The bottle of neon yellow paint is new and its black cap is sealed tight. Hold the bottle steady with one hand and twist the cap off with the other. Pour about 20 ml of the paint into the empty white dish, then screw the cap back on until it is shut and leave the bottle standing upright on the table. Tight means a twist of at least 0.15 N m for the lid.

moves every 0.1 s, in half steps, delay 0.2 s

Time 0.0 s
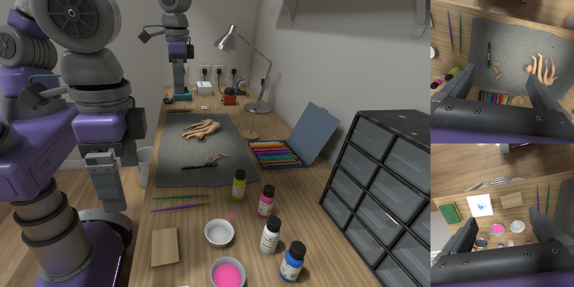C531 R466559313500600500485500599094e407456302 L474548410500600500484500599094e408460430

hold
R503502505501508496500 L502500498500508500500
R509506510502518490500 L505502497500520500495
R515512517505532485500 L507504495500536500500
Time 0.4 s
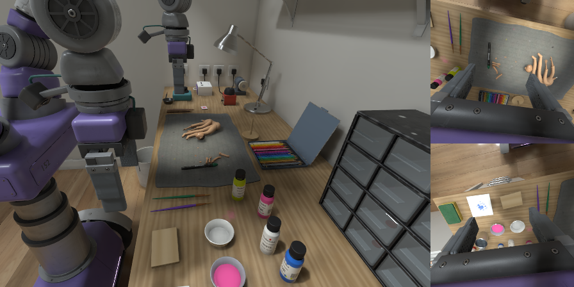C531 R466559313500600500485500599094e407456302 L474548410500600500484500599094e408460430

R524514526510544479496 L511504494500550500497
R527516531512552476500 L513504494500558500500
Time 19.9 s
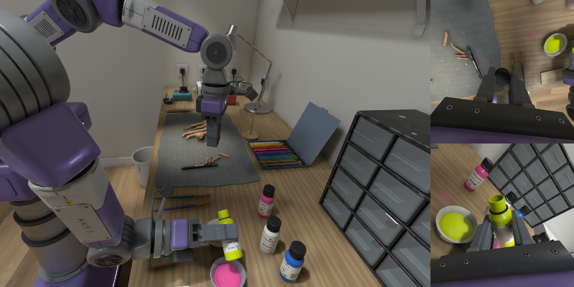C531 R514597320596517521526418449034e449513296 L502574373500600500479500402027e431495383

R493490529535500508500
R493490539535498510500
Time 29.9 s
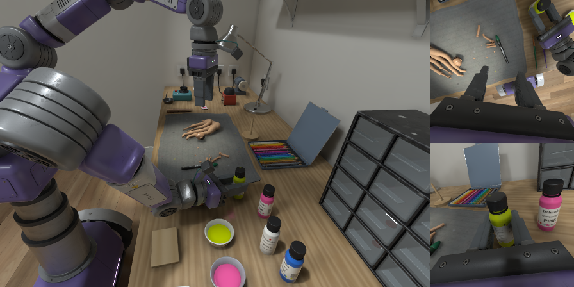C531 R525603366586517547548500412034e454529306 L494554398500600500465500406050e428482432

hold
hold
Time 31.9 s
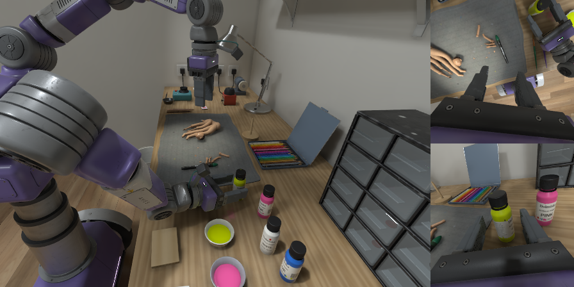C531 R521603364586517547548500412064e453528303 L494554398500600500465500406050e428482432

R455450476500500500504e484446473
R467458482e487454482
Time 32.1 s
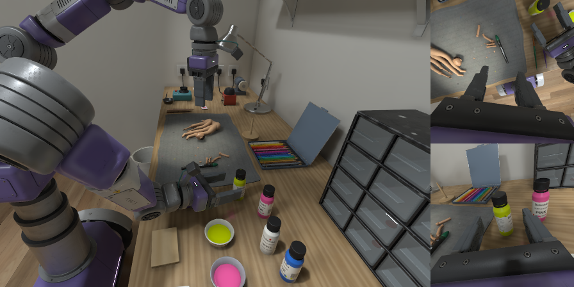C531 R516601362586517547548500412072e451524299 L494554398500600500465500406050e428482432

R480470488e491470490
hold
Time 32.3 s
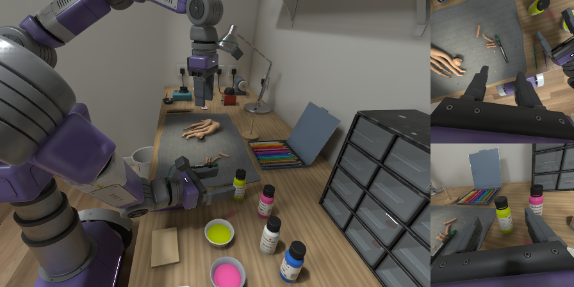C531 R510594358586518547548500412080e450518296 L494554398500600500465500406050e428482432

hold
hold
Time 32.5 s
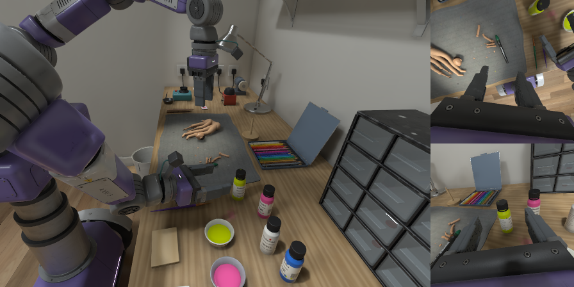C531 R507591357586518547548500412080e448514295 L494554398500600500465500406050e428481432

hold
R500498500
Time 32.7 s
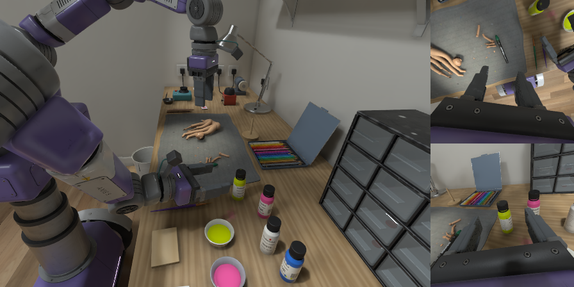C531 R507590357586517547548500412080e448514294 L494554398500600500465500406050e428481432

hold
hold
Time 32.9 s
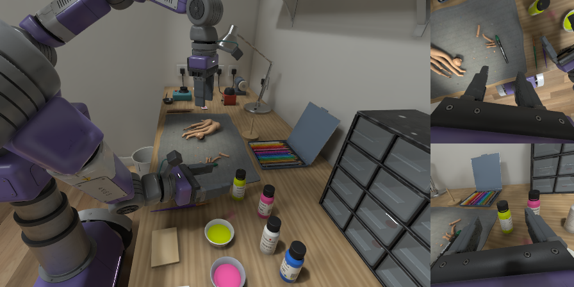C531 R507590357586517547548500412080e448514294 L494554398500600500465500406050e428481432

hold
hold
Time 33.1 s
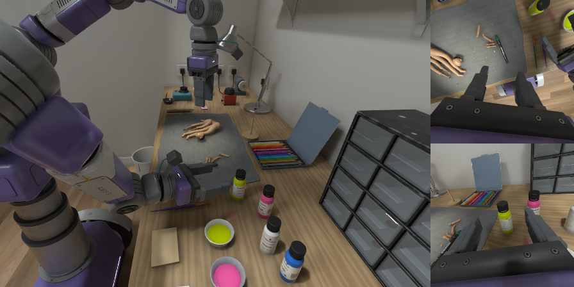C531 R507590357586517547548500412080e448514294 L494554398500600500465500406050e428481432

hold
hold
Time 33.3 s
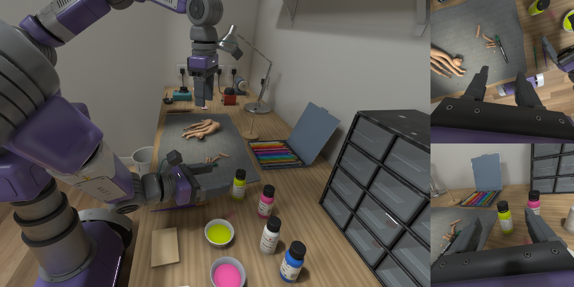C531 R507590357586517547548500412080e448514294 L494554398500600500465500406050e428481432

hold
hold
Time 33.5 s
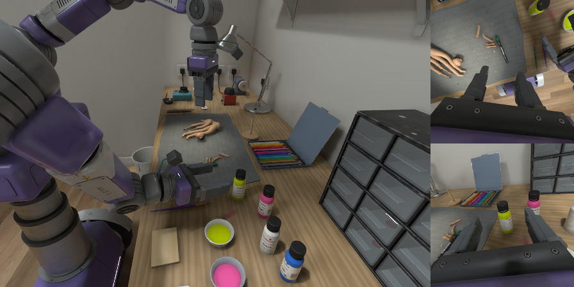C531 R507590357586517547548500412080e448514294 L494554398500600500465500406050e428481432

hold
hold
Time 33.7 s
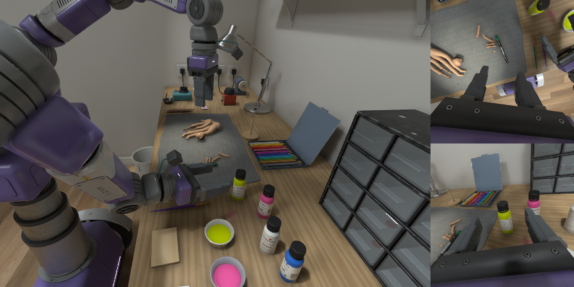C531 R507590357586517547548500412080e448514294 L494554398500600500465500406050e428481432

hold
hold
